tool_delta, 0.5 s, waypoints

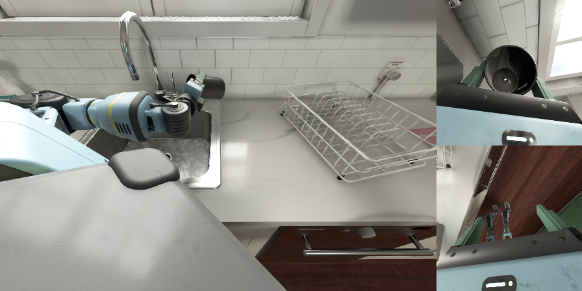R 424 132 -13, 0 100 0, 71 0 -71, 110. L -71 252 548, 19 3 98, 44 -90 -6, 83. Camera 1319, 0 71 71, 100 0 0

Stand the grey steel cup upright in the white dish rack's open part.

R500500500 L419558508513451572485
